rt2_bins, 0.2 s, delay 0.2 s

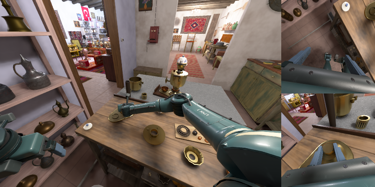R 694 -146 70, 86 -15 -49, -17 -99 0, 35. L 354 208 219, 21 0 -98, 0 -100 0, 110. Base. Head -23 33. Camera 112 -34 556, 77 -32 -55, -38 -92 0

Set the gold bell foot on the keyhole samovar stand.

0 128 128 126 128 128 128 255 128 128 128 128 128 128 0 128 128 128 128 128
